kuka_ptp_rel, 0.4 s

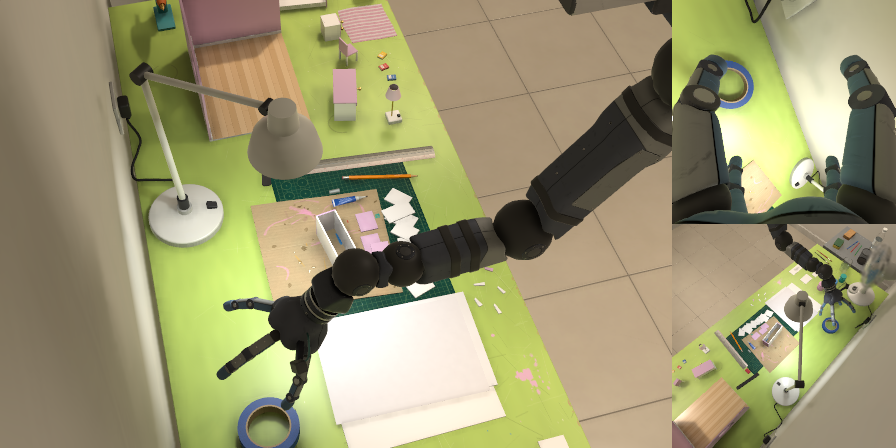R joints -1 28 68 0 -56 66, 618 12 222, 64 1 -77, 33 -91 26, 150, tips 0 -86 147, 86 0 147, 0 101 138, -101 0 138. Torso joints 526. Base. Camera 665 673 1499, -15 -57 -81, -97 26 0

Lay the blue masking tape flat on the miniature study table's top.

PTP_REL {A1 -0.96, A2 -1.23, A3 -0.57, A4 0.32, A5 5.74, A6 15.99}
